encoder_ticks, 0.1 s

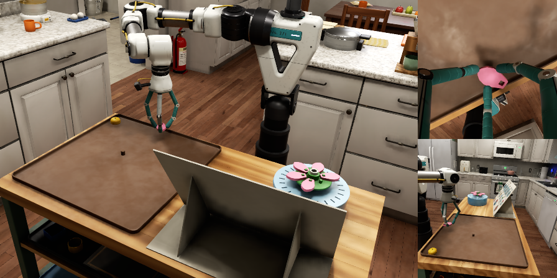R joints 79 84 -80 123 -94 88 14, 363 -337 50, 0 0 -100, -91 -42 0, 33, tips 0 -22 199, 20 11 199, -21 12 199. Torso joints 344. Base. Camera 1444 299 728, -80 -33 -50, -41 91 5
2945,3000,1136,3445,982,3045,2209,33,0,-22,199,20,11,199,-21,12,199,344,0,0,2048

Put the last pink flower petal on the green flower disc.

3013,2869,1113,3445,1001,3096,2309,18,0,-14,197,7,4,195,-6,6,195,342,0,0,2048
